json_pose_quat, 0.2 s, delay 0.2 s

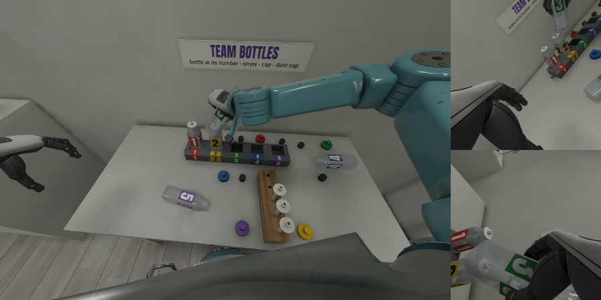R 550 -83 299, 53 -20 -82, 72 62 31, 50, tips 15 10 124, 21 76 125, 4 76 125. L 397 373 293, 0 0 -100, -90 43 0, 85, tips 15 3 124, 21 -97 125, 4 -97 125. Base. Camera 127 -13 624, 61 -11 -78, -18 -98 0
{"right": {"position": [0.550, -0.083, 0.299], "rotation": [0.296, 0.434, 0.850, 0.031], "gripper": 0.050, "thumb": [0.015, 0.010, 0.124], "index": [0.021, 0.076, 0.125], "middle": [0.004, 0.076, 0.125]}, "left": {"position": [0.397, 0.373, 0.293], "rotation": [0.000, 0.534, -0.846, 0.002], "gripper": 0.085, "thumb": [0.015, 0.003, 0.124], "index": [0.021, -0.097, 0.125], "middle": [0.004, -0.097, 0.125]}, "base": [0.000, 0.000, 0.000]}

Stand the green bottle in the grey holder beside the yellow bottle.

{"right": {"position": [0.564, -0.127, 0.304], "rotation": [0.380, 0.326, 0.866, -0.004], "gripper": 0.035, "thumb": [0.017, 0.036, 0.120], "index": [0.021, 0.060, 0.122], "middle": [0.004, 0.065, 0.122]}, "left": {"thumb": [0.015, 0.003, 0.125]}}
